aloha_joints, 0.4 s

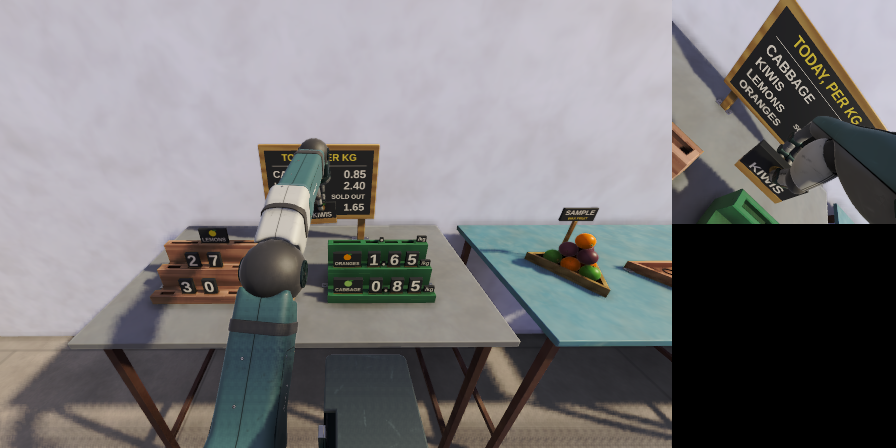R joints 97 37 43 58 -10, -11 -703 280, -11 -8 -99, 2 -100 7, 7, tips 15 36 125, 23 58 125, 6 57 126. Torso joints 491. Base. Head -90 28. Camera -60 81 630, 0 -88 -47, -100 0 0
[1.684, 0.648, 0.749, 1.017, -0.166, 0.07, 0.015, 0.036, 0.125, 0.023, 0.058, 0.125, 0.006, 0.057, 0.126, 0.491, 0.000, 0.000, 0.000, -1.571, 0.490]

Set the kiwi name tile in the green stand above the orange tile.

[1.680, 0.646, 0.751, 1.016, -0.164, 0.00, 0.017, 0.053, 0.119, 0.022, 0.051, 0.123, 0.006, 0.048, 0.122, 0.491, -0.072, 0.000, 0.007, -1.571, 0.490]
